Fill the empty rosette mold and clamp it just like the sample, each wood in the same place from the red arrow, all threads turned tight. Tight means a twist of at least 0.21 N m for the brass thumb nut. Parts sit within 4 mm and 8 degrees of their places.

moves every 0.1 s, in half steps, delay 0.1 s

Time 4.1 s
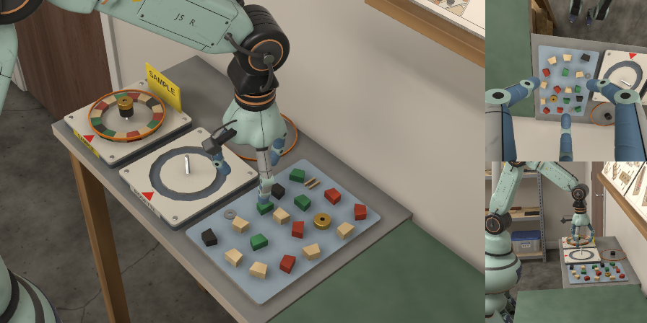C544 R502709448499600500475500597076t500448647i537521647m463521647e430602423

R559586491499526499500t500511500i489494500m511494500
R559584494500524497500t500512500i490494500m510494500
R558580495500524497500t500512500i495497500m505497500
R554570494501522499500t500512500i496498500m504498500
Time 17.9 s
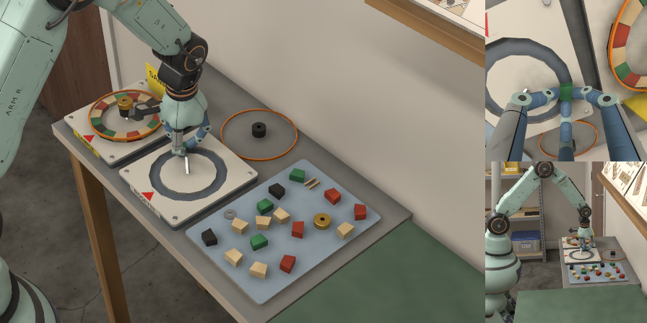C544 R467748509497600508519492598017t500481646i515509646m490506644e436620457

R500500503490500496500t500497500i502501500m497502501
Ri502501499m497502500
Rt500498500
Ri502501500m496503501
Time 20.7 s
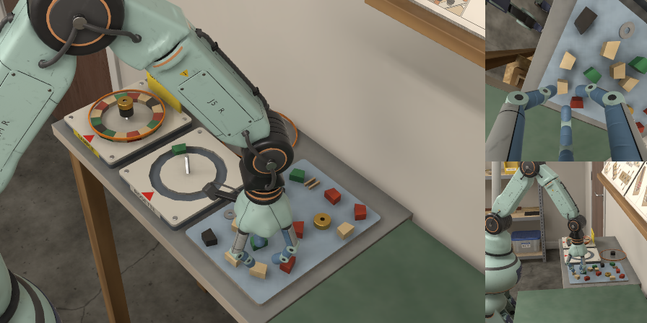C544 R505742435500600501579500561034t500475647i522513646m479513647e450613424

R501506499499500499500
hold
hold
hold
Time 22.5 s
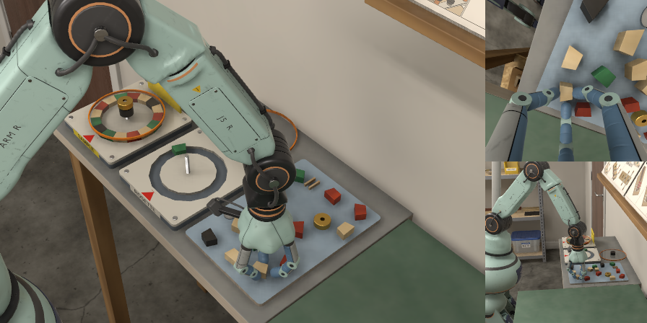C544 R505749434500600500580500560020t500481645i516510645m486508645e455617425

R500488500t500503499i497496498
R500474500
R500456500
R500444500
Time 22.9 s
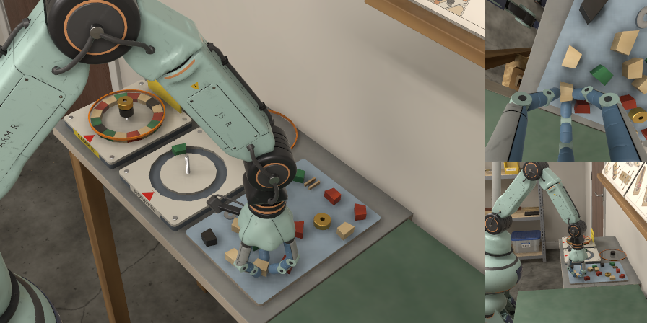C544 R505747434500600500580500560018t500482645i515510645m488507644e453616424

R499434501
R496430504500502500500
R487436518501514501500
R475446540501530501500
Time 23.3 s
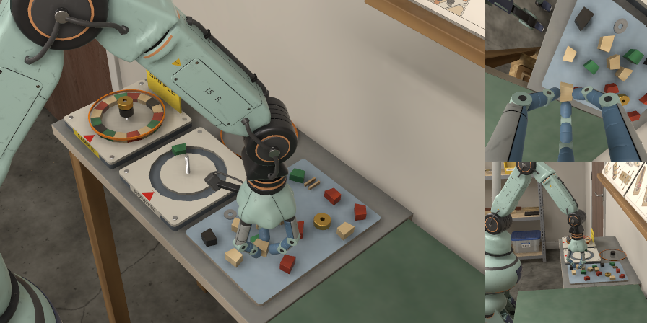C544 R505733434501600500580499559018t500482645i515510645m488507644e444609422

R458464565503552503500
R443482584503570506500i498495499
R433494599504582507500
R427498611504590507500
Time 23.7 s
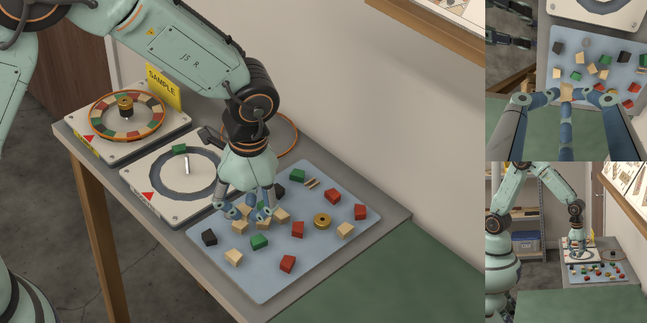C544 R496725447499600502596500527018t500482645i515510645m488507644e436605425

R424502614504592510500
R423506615504594510500
R423516615503594511500
R423526615503594511500
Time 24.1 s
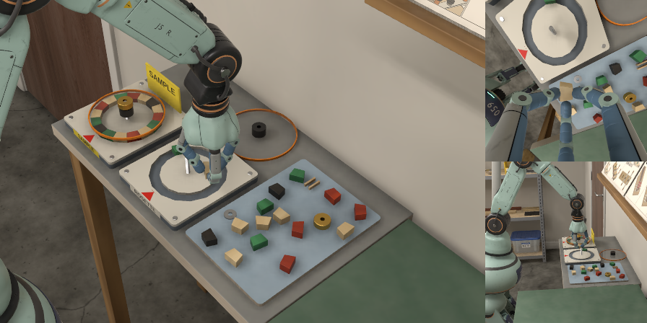C544 R480725471496600505592506460018t500482645i516510645m488507644e430604431

R427534608503588511500
R431540601501582513500
R444546585500570511500
R457548567500554508500
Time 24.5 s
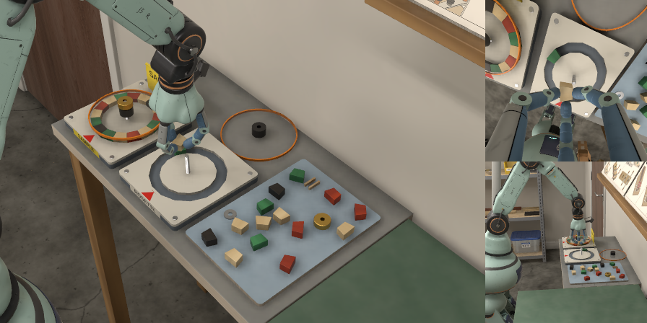C544 R464732495493599509547511412018t500482645i516510645m488507644e429608442

R475544540501532504500
R489538517503514503500
R496528504501506501500
R500518500
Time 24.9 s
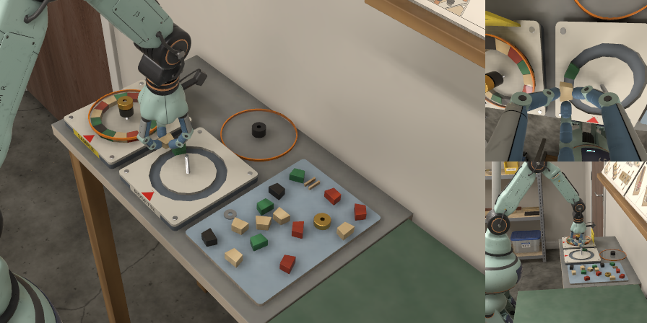C544 R458741505492599511521512403018t500482645i516510645m488507644e431613451

hold
hold
R500500500
hold
hold
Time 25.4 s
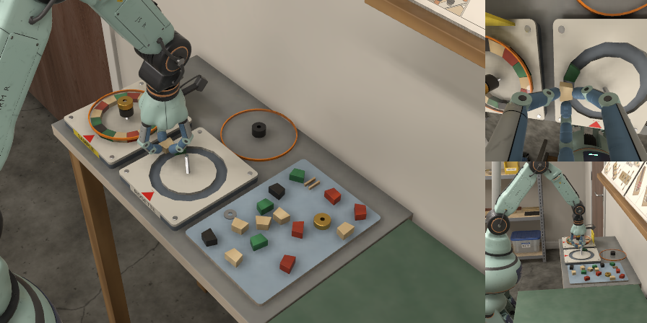C544 R458743505492599511520513403018t500482645i516510645m488507644e432614452

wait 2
R499504499497502500500
R499506499496504499500
R499512499496504499500i496495498
R500514500
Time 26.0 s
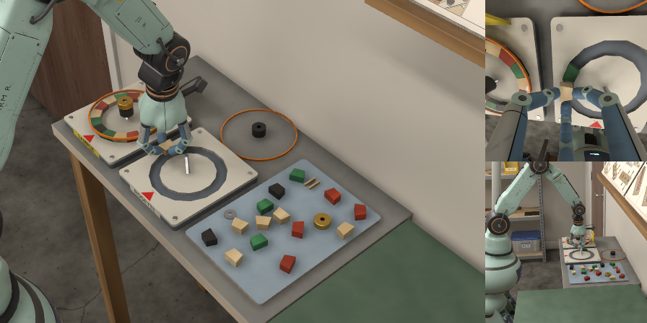C544 R457744504492599509518511402018t500482645i516510645m488507644e432615453

R500514500
R500512500
R503508497
hold
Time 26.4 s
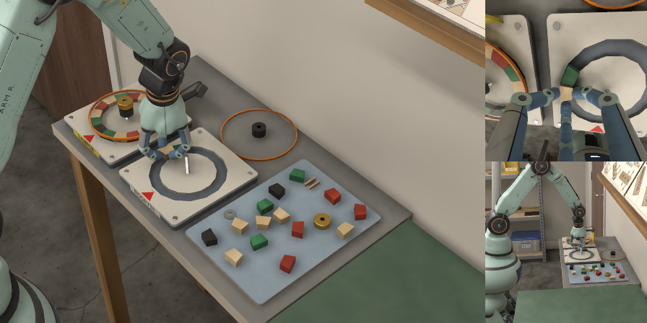C544 R457747504492599509518510402018t500481645i516509645m488507644e433616454

R501502499494500494500
R499502501489500492500t500503499i497496498
R496502504486500489500t500501500i499499500
R497502506486500489500t500499500i501501500m499501500
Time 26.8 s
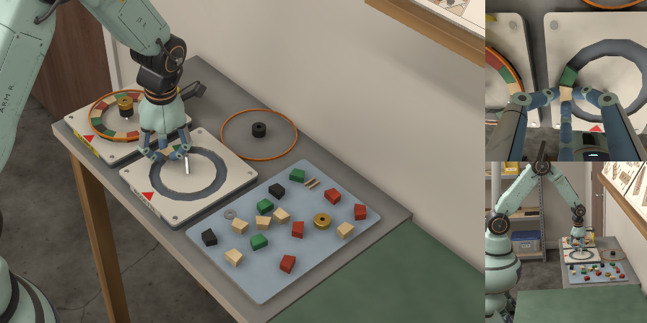C544 R458748504497600503518504402018t500481646i516509645m488507644e432617456

R499500504491500492500t500497500i503502500m497502500
hold
Rm498501500
Rm496502501
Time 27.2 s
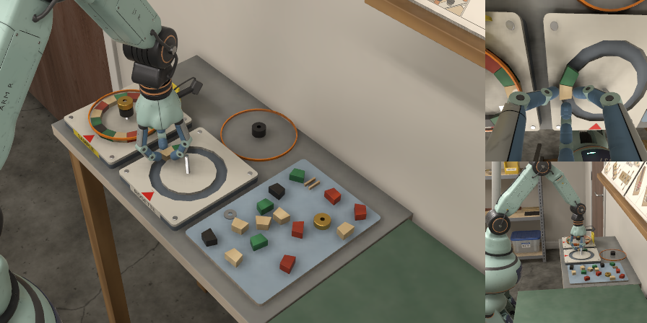C544 R458748505502600498518498402024t500478646i518511646m486508644e430618458

Rt500499500i502501500m495503502
R500490500t500499501i502501501
R500478500t500497501i503501501m495503502
R500466500
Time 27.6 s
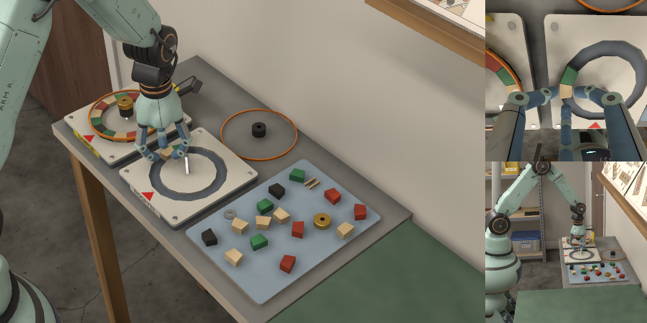C544 R458746505502600498518498402029t500477646i520512646m481511645e430617458

R503458497500498500500
R520456486500494500500
R538458470500488500500
R559470454500480503500
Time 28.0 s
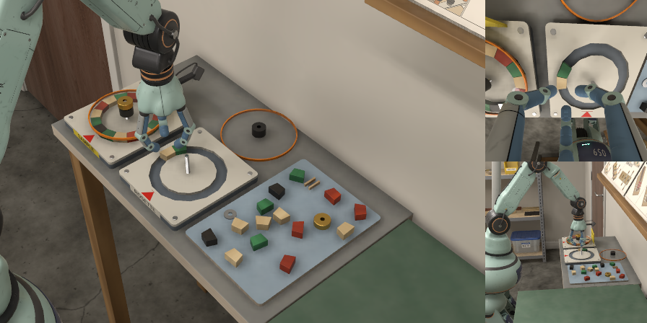C544 R460737502502600498521498402034t500475647i521512646m479512646e428613453

R576486440500476503500
R590496429500472500500
R597498422500468500500
R601500420500466500500
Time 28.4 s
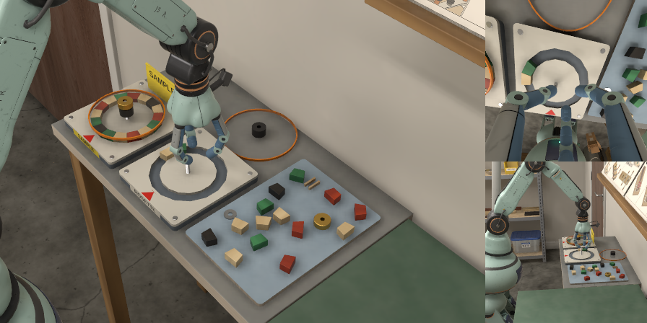C544 R478734489500600499540499408034t500475647i522512646m479512646e433611445

R601504420500466500500
R601512420499466499500
R599520420499468499500
R594526424500468500500
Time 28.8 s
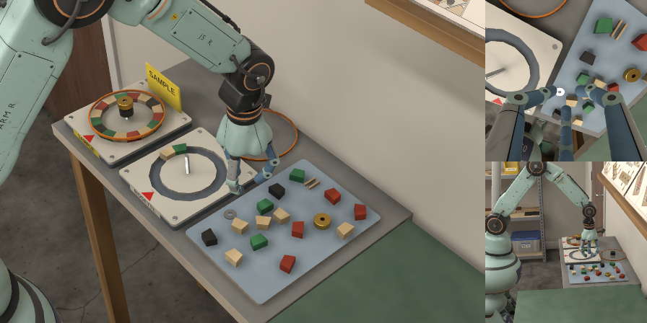C544 R500736471500600500561500421034t500475647i522512646m479512646e443614439

R589528430500470500500
R575530442500476497500
R555528456500482497500m499500500
R531520474499488499500
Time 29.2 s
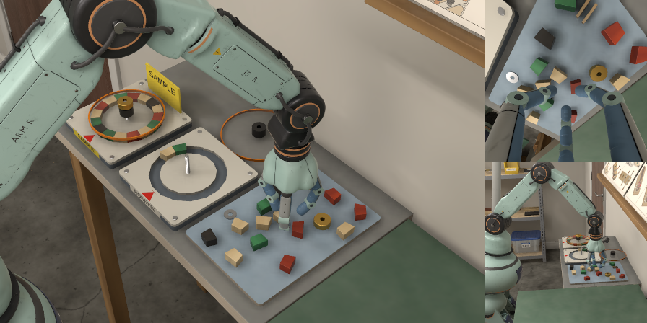C544 R517742457500600500576500435034t500475647i522512646m479512646e456621434

R513514490
R504506499
hold
hold
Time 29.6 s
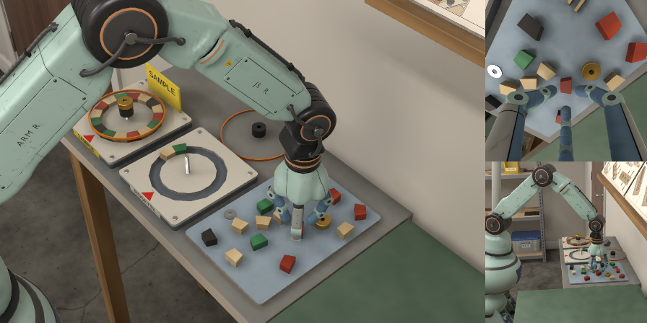C544 R520744455500600500578500438034t500475647i522512646m478512646e459624433

hold
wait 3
R500510500
R499520499t500501500i499500500m501500500
R499522499t500505498i495497498m505498498
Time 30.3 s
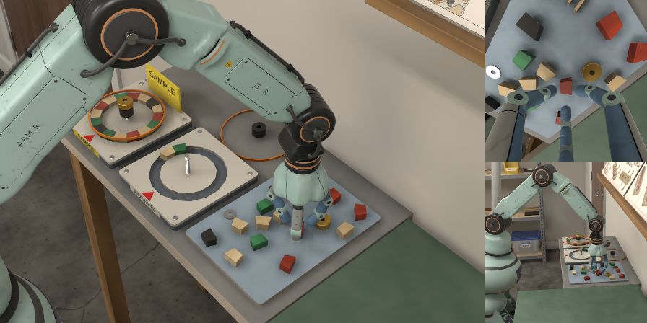C544 R520746455500600500578500438034t500475647i522512646m478512646e459625434

R500518500t500505500i496498500m504498500
R500512500t500501500i499500500m501499500
R500506500t500502499i498499499m502498499
Rt500501500i499500500m501499500
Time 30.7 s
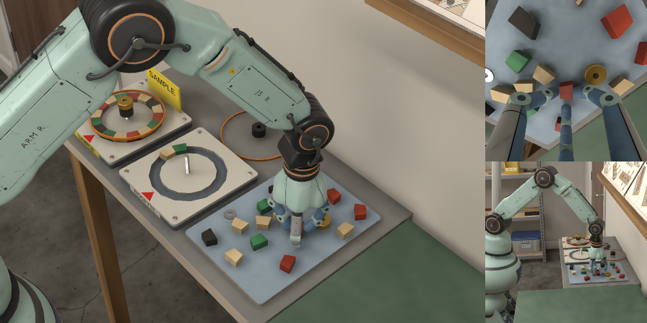C544 R520749455500600500578500438027t500479646i518511646m481511646e461627434

Rt500503499i497498499m503499499
Rt500502501i498499501m502499501
Rt500503501i498498501m502499501
Rt500499501i502500501m500500501
R500500500500502500500t500502498i497498498m502499498
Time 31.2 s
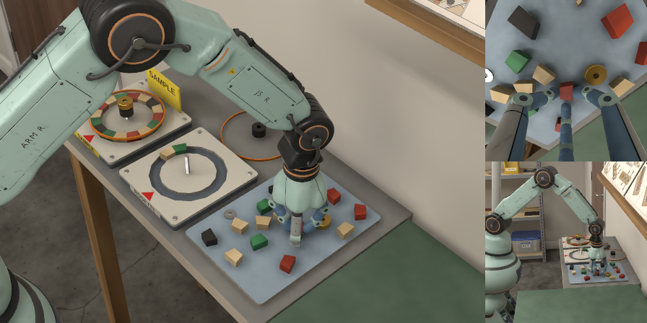C544 R520749455500600500578500438022t500481647i517510647m484509646e461627434

Rt500504497i494496496m505497497
hold
Rt500505499i495496498m504498499
hold
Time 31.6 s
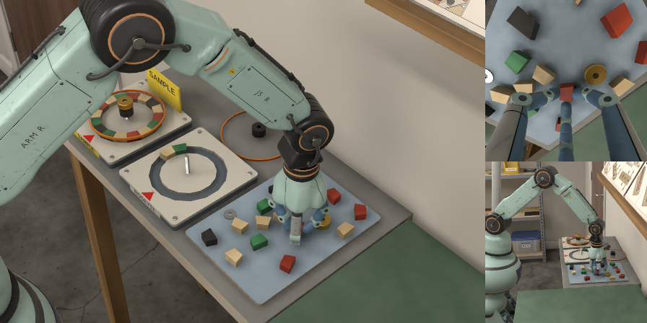C544 R520749455500600500578500437018t500482645i515510645m488507644e461627434

Ri496495499
Ri496494498
Rt500504498
R500496500
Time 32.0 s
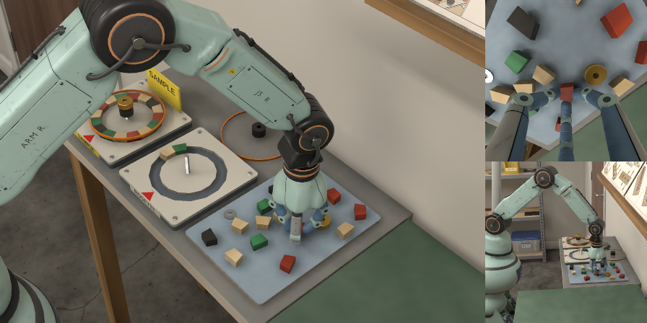C544 R520749455500600500578500437016t500482646i515511646m489506644e461627434

R500486500
R500470500
R500456500
R493448510500492500500
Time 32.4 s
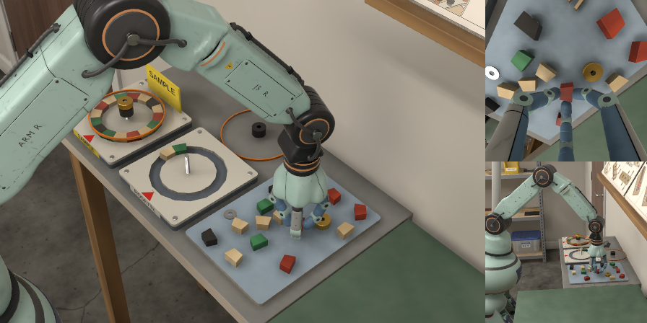C544 R520745455500600500578500437016t500482646i515510646m489506644e460625434

R479450524503478500500
R459456547503458500500
R441470571504438499500
R426484587507424499500
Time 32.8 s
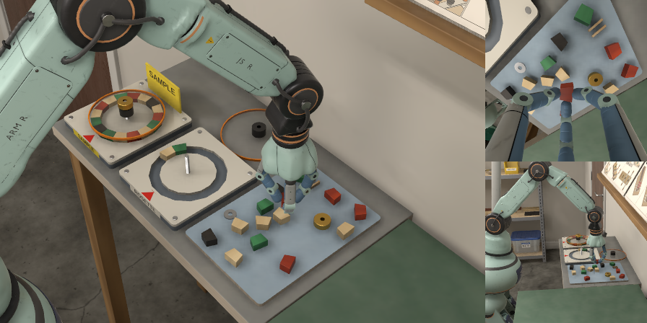C544 R514735462501600501590500457016t500482646i515510646m489506644e453619434

R417494598507414499500i497493497
R413502602507410496500
R412510604508410494500
R413518600508412494500
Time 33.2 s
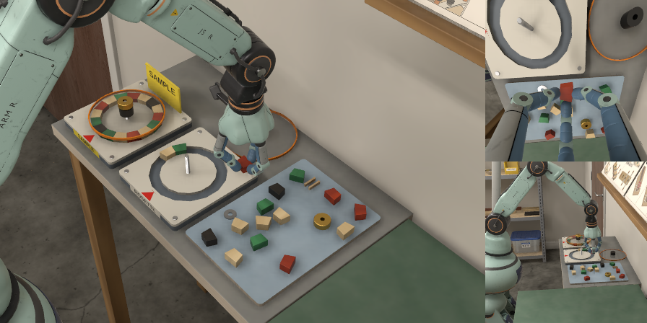C544 R496734484501600507598498520016t500482646i515510646m489506644e443615440

R414526598507412493500
R423530590507422493500
R435530574507434493500
R455526551506454494500
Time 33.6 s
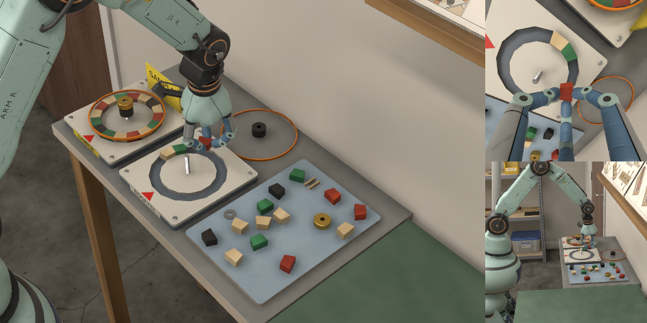C544 R478740504501599512568491573016t500482646i515510646m489506644e438616449

R478520526504476499500
R492512511503490500500
hold
hold
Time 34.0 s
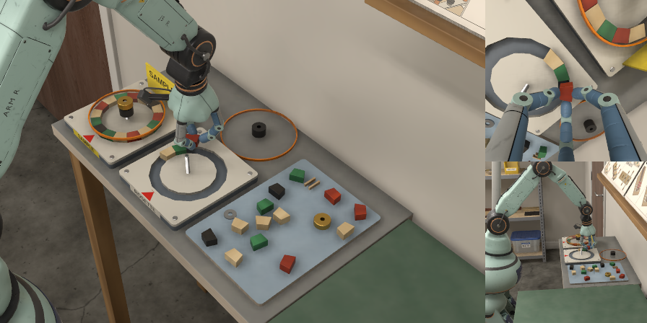C544 R473743510501599514554488583016t500482646i515510646m489506644e437618454

hold
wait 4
R501502499497502500500
R501506499496504499500
R500512500
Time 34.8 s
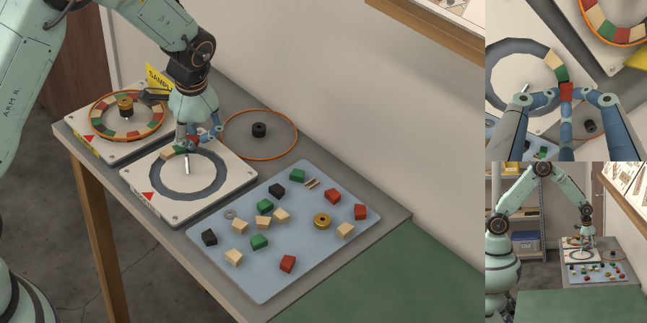C544 R474743509500599514555488583016t500482646i515510646m489506644e437618454

R500516500
R500514500
R500510500
R497506497
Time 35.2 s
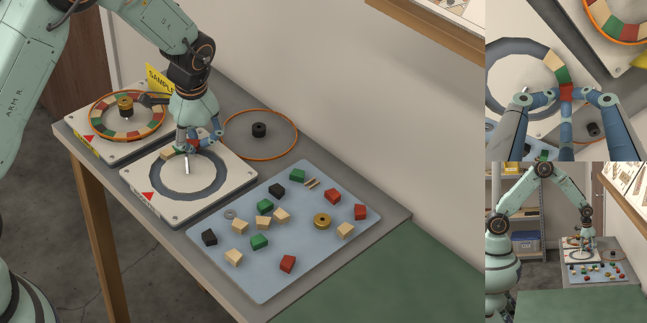C544 R474746509501599512555489583016t500482646i515510646m489506644e438620456

R497504494
R499502499493500501500
R500502503484500502500t500504499i498495499
R500504506482500502500t500501500i499498500
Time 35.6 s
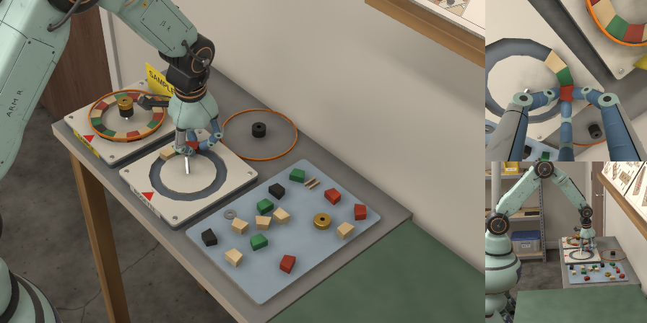C544 R473747509501599511555491583017t500482646i515510646m489506644e438620456

R500502506482500502500t500499500i501500500m499501500
Rt500497499i502501499m497502500
Rt500496499i503502499m496502500
Rt500497500
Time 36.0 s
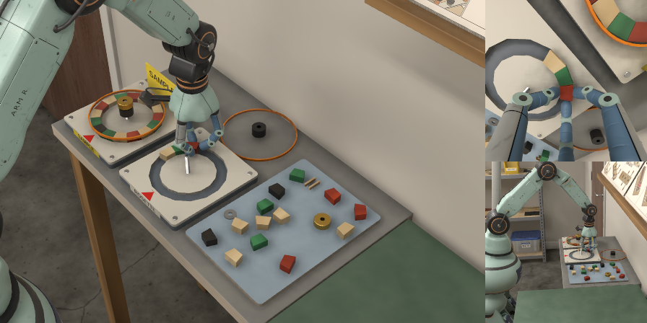C544 R473748509500600499555501583019t500480646i517510646m489507644e438624460

Ri501501500m496502501
Rt500499501i501500501m495503502
R500490500i501500501m495503502
R500478500t500498500i503501501m495503502
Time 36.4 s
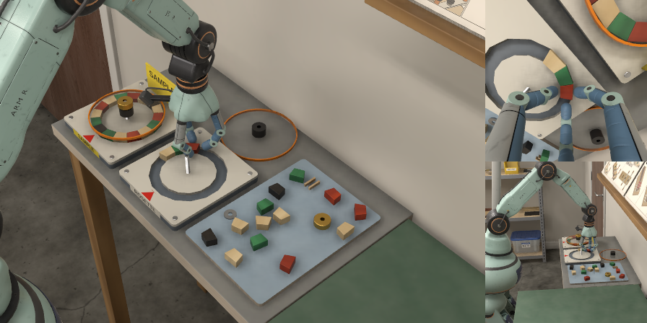C544 R473748509500600499555501583027t500477646i519512646m484509644e438624460

R501466499t500498500m496502501
R503458494500502500500
R513454473500508500500
R524458450500516500500
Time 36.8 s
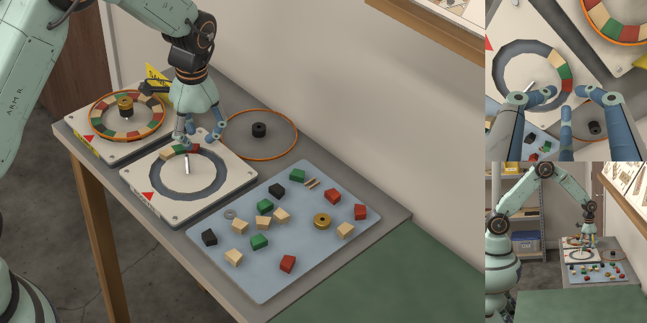C544 R474741509500600499556501583034t500475647i521513646m479512646e436620457

R536472423500526500500
R546486402500532500500
R550502392500534500500
R550514389500536500500
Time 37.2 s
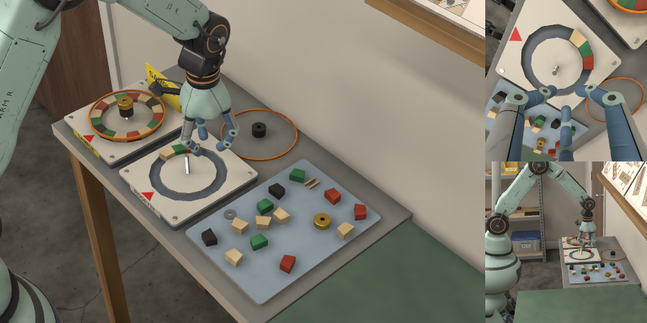C544 R481734493500600500570500572034t500475647i522513647m478512646e437614447

R552524391499536499500
R549530394499536499500
R542530406500530500500
R533530423500524500500
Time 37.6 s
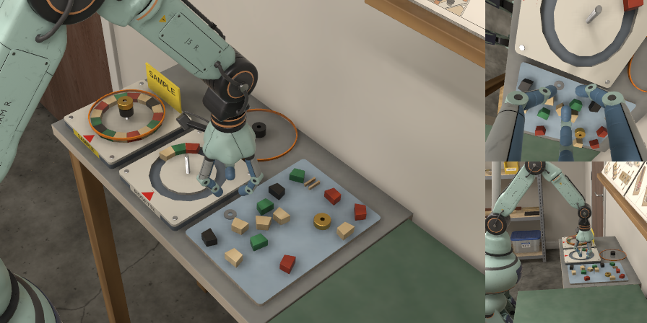C544 R492739470500600500586500550034t500475647i522513647m478513646e442613438

R522524455499514499500
R510516482499506499500
R501508496
hold
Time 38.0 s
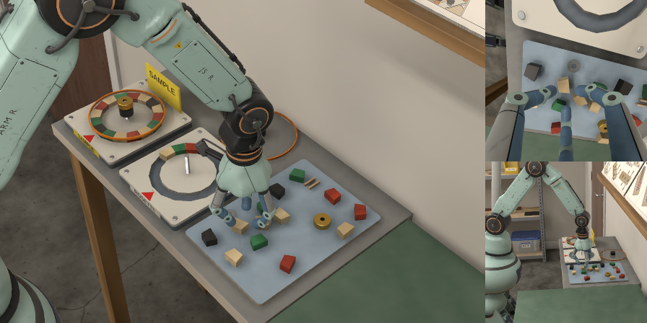C544 R497744459500600501592500540034t500475647i522513647m478512646e447615435

hold
hold
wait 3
R499510499500492500500
R499520496500484500500t500501500i499499500
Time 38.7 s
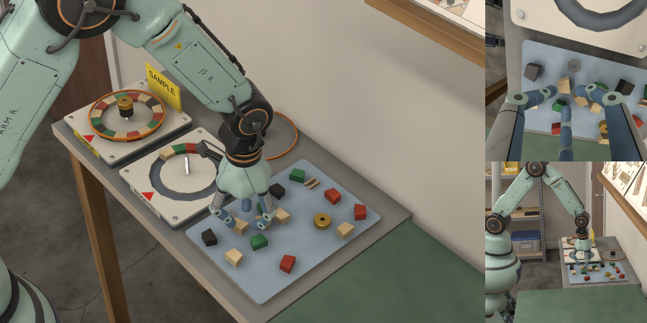C544 R497744458500600500592500540034t500475647i522513647m478512646e447615435

R499522496500488500500t500504499i495497498m504498499
R500518500500494500500t500504500i496498500m503498500
R500512500
R500506500t500501500i498499500m502499500
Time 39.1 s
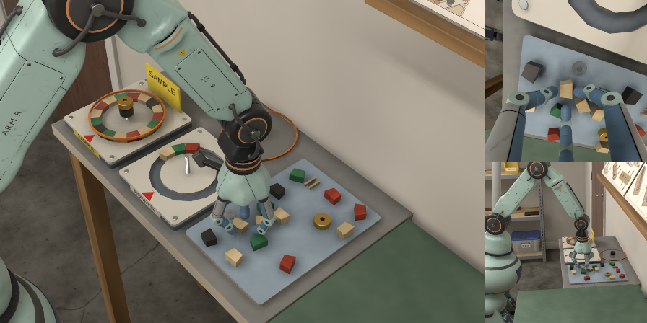C544 R497749458500600500588500547028t500478646i519511646m481511646e449617436

Rt500505498i494496497m506497498
Rt500506498i494496497m506496498
Rm505497498
hold
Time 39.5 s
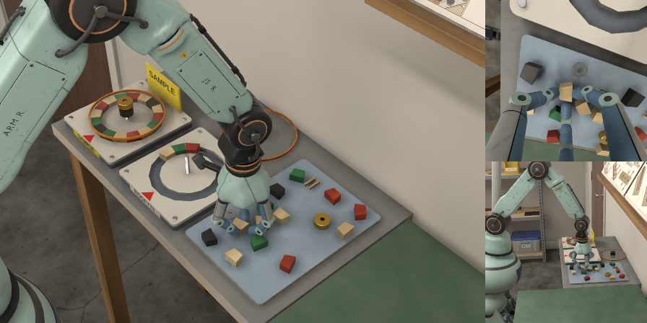C544 R497749458500600500588500547020t500481646i515510645m485509645e450617436

Ri496496499
Ri496495499
hold
hold
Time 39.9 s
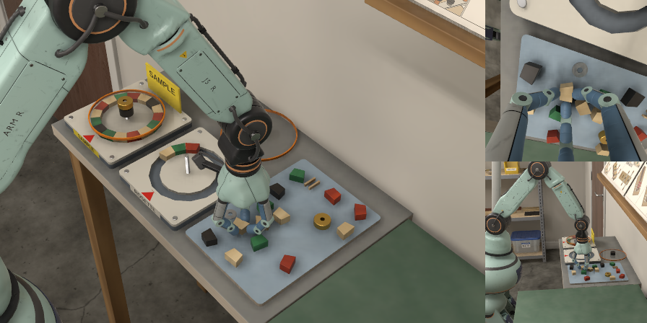C544 R497749458500600500588500547018t500481646i515510646m487507644e450617436

R500490500
R500478500
R500462500t500505499i496494498m501499500
R499452504
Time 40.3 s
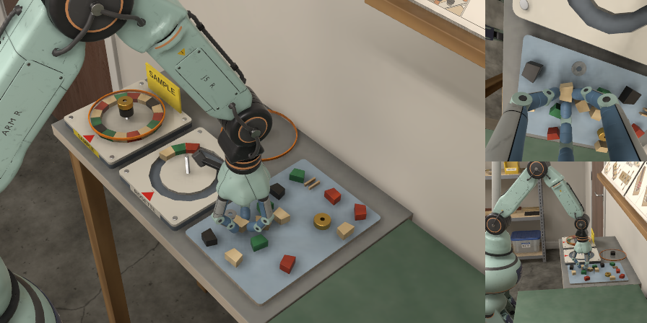C544 R497747458500600500588500547018t500481646i514510646m487507644e448616435

R490448530501498499500
R479452561504496499500
R467470594507494499500
R458492616508492497500
